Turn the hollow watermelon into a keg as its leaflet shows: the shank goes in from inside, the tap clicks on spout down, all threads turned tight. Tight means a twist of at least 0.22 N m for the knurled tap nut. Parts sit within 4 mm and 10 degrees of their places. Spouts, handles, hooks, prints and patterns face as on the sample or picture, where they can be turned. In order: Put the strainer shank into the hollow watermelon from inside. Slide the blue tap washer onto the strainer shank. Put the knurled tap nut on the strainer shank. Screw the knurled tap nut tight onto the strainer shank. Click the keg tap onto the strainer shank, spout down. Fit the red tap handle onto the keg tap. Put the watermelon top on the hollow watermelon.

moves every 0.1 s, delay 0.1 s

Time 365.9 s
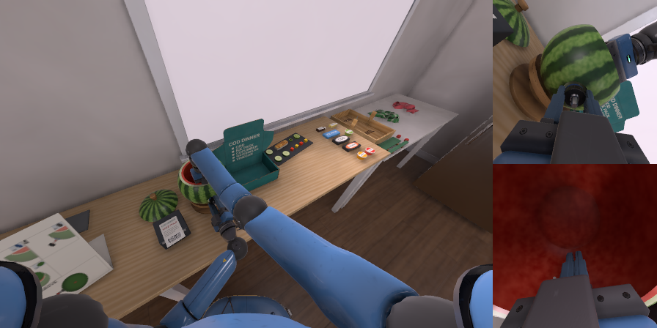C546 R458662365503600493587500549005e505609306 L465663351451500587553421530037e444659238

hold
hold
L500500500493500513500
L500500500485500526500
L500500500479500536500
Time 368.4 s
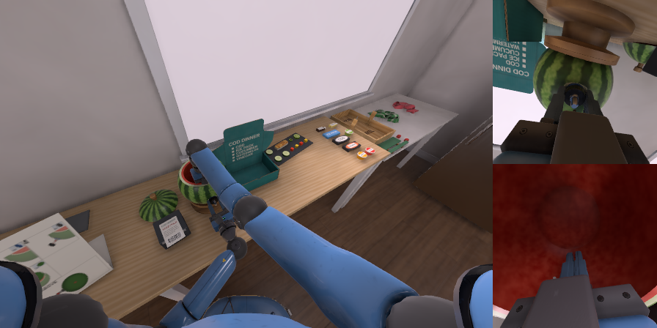C546 R458662365503600493587500549005e506609306 L465663351451500587413498451037e444659238

L500500500474499545500
L500500499474500545500
L500500499475500544500
L500500500478500539500
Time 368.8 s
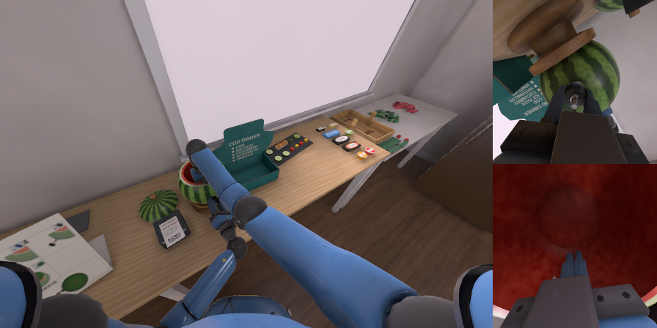C546 R458662365503600493587500549005e506609306 L465663351451500587440427466037e444659238

L500500500482500531500
L500500500490500518500
hold
hold
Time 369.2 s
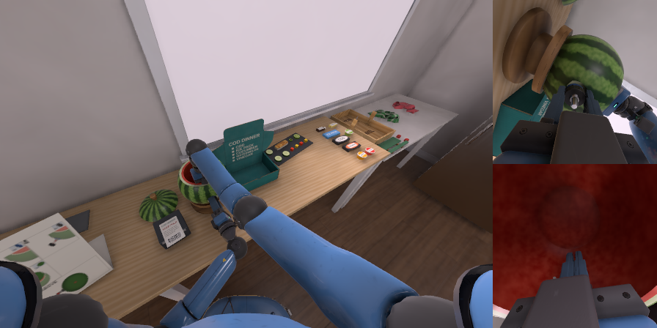C546 R458662365503600493587500549005e506609306 L465663351451500587472405484037e444659238

L500500500500500501510
hold
hold
hold
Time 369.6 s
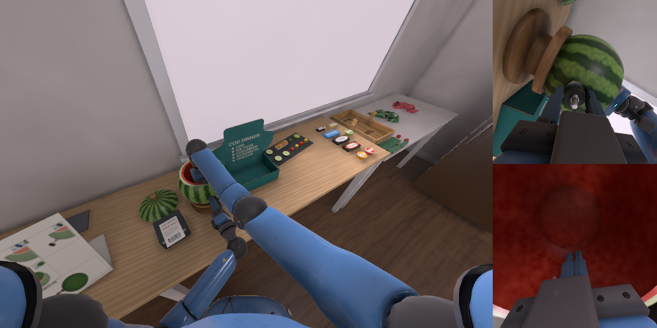C546 R458662365503600493587500549005e506609306 L465663351451500587472405484047e444659238

L500499499501500498500
L500499499507500487500
L500499500514500475500
L500500500520500465500
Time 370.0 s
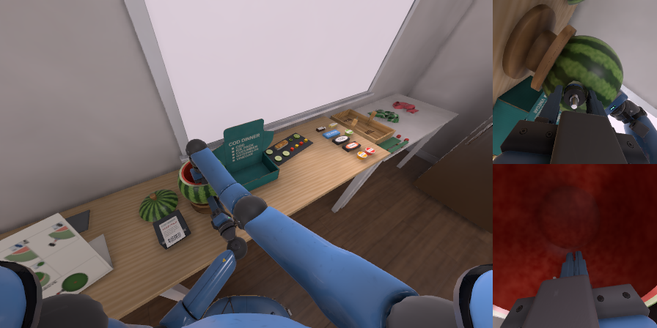C546 R458662365503600493587500549005e506609306 L465663351451500587460411477047e444659238

L501500500525500458500
L501500500526500455500
L500499500526500454500
L500499499526500454500
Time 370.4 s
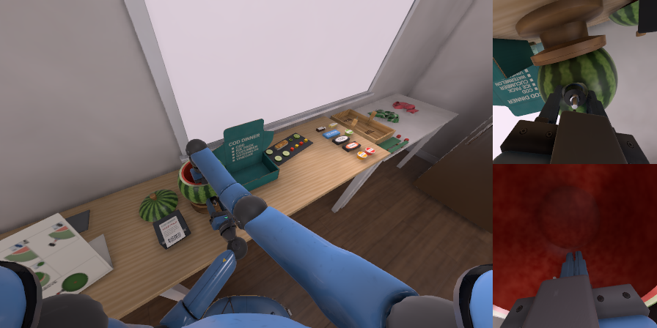C546 R458662365503600493587500549005e506609306 L465663351451500587422456456047e444659238

L500500499526500454500
L500500500526500454500
L500500500526500454500
L500500500526500454500
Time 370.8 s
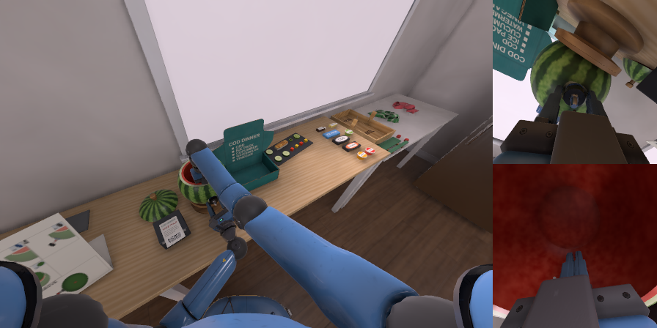C546 R458662365503600493587500549005e506609306 L465663351451500587422545456047e444659238

L500499499526500455500
L500499499526500454500
L500500500526500454500
L500500500526500454500
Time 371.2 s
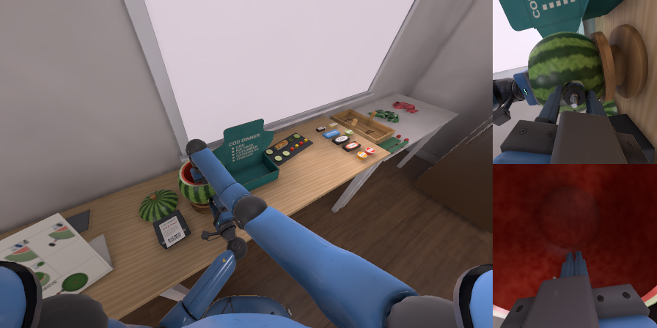C546 R458662365503600493587500549005e506609306 L465663351451500587475596486047e444659238

L501500500526500454500
L501500499526500454500
L500499499526500454500
L500499500526500454500
